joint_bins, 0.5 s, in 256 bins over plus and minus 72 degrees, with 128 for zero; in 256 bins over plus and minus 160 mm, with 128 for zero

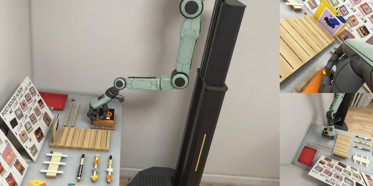R joints 8 -8 90 20 -48 -33, 508 9 49, 2 1 -100, 96 27 3, 7, tips 22 37 128, 24 73 130, 8 54 76, -13 52 67. Torso joints 805. Base. Camera 451 1596 1071, -10 -88 -46, -99 5 12

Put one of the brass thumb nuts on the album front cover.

112 125 131 81 134 204 0 128 128 128 128 128 128 128 128 128 128 128 128 128 128 128 128
